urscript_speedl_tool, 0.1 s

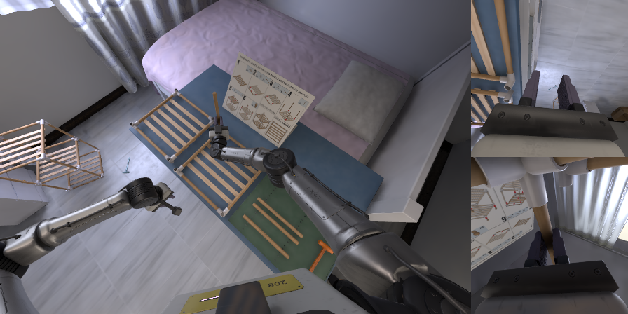R -85 677 463, -6 -3 100, -100 1 -6, 14. L -287 666 73, 0 100 0, -66 1 -75, 34. Base. Camera 784, 0 93 36, 100 0 0

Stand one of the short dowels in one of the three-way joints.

speedl(in_tool([0.048, -0.004, -0.016, 0.00, 0.12, 0.01]), a=5) # right
rq_move(156) # right
speedl(in_tool([0.000, 0.000, 0.000, 0.00, 0.00, 0.00]), a=5) # left
rq_move(162) # left
set_base([0.000, 0.000, 0.00])
